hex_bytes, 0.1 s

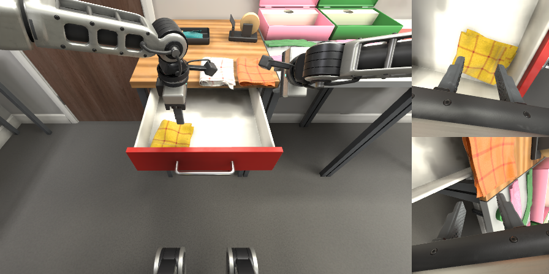R 214 321 467, -1 67 74, -1 -74 67, 51. L -71 367 377, 0 100 10, 1 10 -99, 50. Base. Head 0 52. Camera 1175, 0 79 62, 100 0 0

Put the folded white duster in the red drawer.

8008008008008008008A68087FA7FB80D8008008C7800800800800800
